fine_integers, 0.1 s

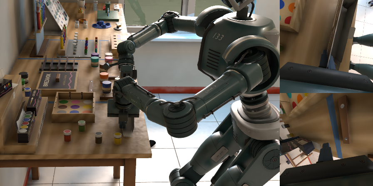R 408 -188 34, 2 57 -82, -2 -82 -58, 0. L 434 30 22, -1 -44 -90, -100 4 -1, 0. Base. Camera 536 1478 780, -10 -91 -40, -99 9 4
40830,-18810,3431,-25288,397,-218,0,43381,2997,2156,19242,-20123,4508,29,0,0,0

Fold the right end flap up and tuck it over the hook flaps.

40830,-17856,4210,-25203,494,-225,0,43375,2977,2137,19247,-20122,4490,0,-3,1,0
